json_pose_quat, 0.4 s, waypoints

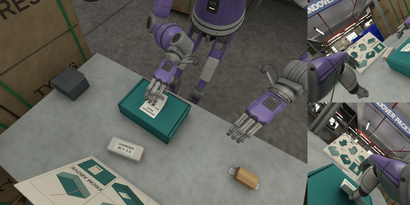R 528 21 152, 53 -4 -85, 85 11 52, 78, tips 15 0 124, 21 92 126, 4 92 125, -12 92 122. L 509 312 204, 36 -10 -93, -89 25 -38, 76, tips 15 -1 124, 21 -92 125, 4 -92 126, -12 -93 122. Base. Camera 836 194 702, -43 -27 -86, -55 83 2
{"right": {"position": [0.528, 0.021, 0.152], "rotation": [0.217, 0.646, 0.713, 0.167], "gripper": 0.078, "thumb": [0.015, 0.000, 0.124], "index": [0.021, 0.092, 0.126], "middle": [0.004, 0.092, 0.125], "ring": [-0.012, 0.092, 0.122]}, "left": {"position": [0.509, 0.312, 0.204], "rotation": [0.115, -0.591, 0.783, -0.153], "gripper": 0.076, "thumb": [0.015, -0.001, 0.124], "index": [0.021, -0.092, 0.125], "middle": [0.004, -0.092, 0.126], "ring": [-0.012, -0.093, 0.122]}, "base": [0.000, 0.000, 0.000]}

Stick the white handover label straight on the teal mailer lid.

{"right": {"position": [0.528, 0.021, 0.136], "rotation": [0.145, 0.659, 0.731, 0.104], "gripper": 0.077, "thumb": [0.016, 0.000, 0.125], "index": [0.021, 0.092, 0.125], "ring": [-0.012, 0.093, 0.122]}, "left": {"middle": [0.004, -0.093, 0.126]}}
